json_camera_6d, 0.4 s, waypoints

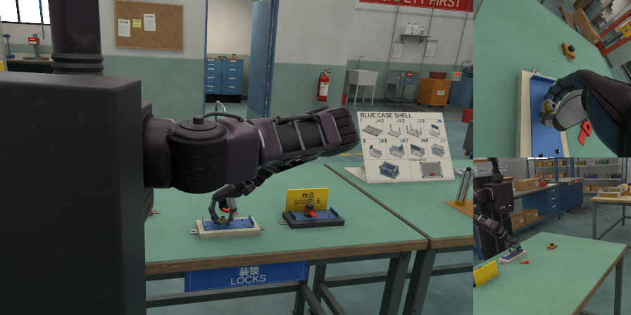R -39 175 1014, -4 95 30, -93 -15 33, 22, tips 13 22 104, 21 57 105, 5 57 105, -8 34 49, -18 34 44. Base. Camera 504, 5 -95 -30
{"arm": {"position": [-0.039, 0.175, 1.014], "rotation": [-0.361, 0.261, -0.895, -0.932, -0.146, 0.333], "gripper": 0.022, "thumb": [0.013, 0.022, 0.104], "index": [0.021, 0.057, 0.105], "middle": [0.005, 0.057, 0.105], "ring": [-0.008, 0.034, 0.049], "little": [-0.018, 0.034, 0.044]}, "base": [0.000, 0.000, 0.000]}

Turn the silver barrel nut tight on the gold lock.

{"arm": {"position": [-0.039, 0.176, 1.015], "rotation": [-0.587, 0.214, -0.780, -0.808, -0.207, 0.552], "gripper": 0.007, "thumb": [0.015, 0.038, 0.099], "index": [0.019, 0.047, 0.103], "middle": [0.005, 0.047, 0.102], "ring": [-0.008, 0.034, 0.048], "little": [-0.018, 0.035, 0.043]}, "base": [0.000, 0.000, 0.000]}
